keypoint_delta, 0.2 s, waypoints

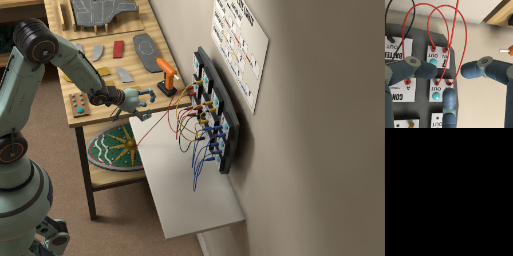R -86 1392 1369, 70 61 36, -17 -36 92, 33, tips 0 -24 133, 22 12 133, -21 12 133. Base. Camera 2425, 4 74 67, 100 -5 0

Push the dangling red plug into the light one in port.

R480525496469527498494518486t500500500i500500500m500500500 B500500500
